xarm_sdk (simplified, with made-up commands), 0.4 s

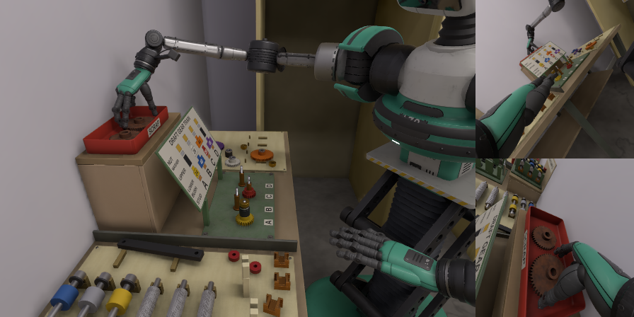R 620 -502 261, 1 0 -100, 90 44 1, 96, tips 15 -9 124, 23 102 125, 6 103 125, -10 40 66, -21 39 59. L 318 108 50, 15 -44 -88, -31 83 -47, 30, tips 55 -104 74, 27 -144 97, 4 -153 102, -17 -145 98, -40 -122 85. Base. Camera 740 356 547, -40 -79 -47, -88 47 -3
right.set_servo_cartesian([620.0, -502.4, 260.6, 179.2, 0.1, 116.0])
right.set_gripper_position(850)
right.move_thumb(15.3, -9.4, 123.9)
right.move_index(23.4, 102.4, 125.1)
right.move_middle(6.1, 103.0, 125.4)
right.move_ring(-10.1, 40.2, 65.7)
right.move_little(-21.3, 39.1, 59.2)
left.set_servo_cartesian([318.0, 107.8, 50.0, -152.1, -0.6, -160.1])
left.set_gripper_position(266)
left.move_thumb(55.4, -103.6, 74.4)
left.move_index(26.9, -143.8, 96.6)
left.move_middle(4.4, -153.5, 102.2)
left.move_ring(-17.3, -144.6, 97.8)
left.move_little(-39.9, -122.5, 85.4)
base.move(0.0, 0.0, 0.0)

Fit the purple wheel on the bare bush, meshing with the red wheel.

right.set_servo_cartesian([585.8, -523.9, 310.6, 179.1, 0.1, 112.0])
right.move_thumb(15.3, -12.4, 122.9)
right.move_index(23.4, 105.4, 124.1)
right.move_middle(6.1, 106.0, 125.4)
right.move_ring(-10.2, 40.1, 65.8)
right.move_little(-20.7, 38.6, 58.9)
left.set_servo_cartesian([317.9, 108.0, 50.1, -152.0, -0.6, -160.1])
left.set_gripper_position(265)
left.move_thumb(55.8, -103.8, 73.6)
left.move_index(27.5, -142.9, 97.0)
left.move_middle(4.3, -152.8, 101.8)
left.move_ring(-17.4, -144.7, 97.7)
base.move(0.1, -0.1, 0.0)
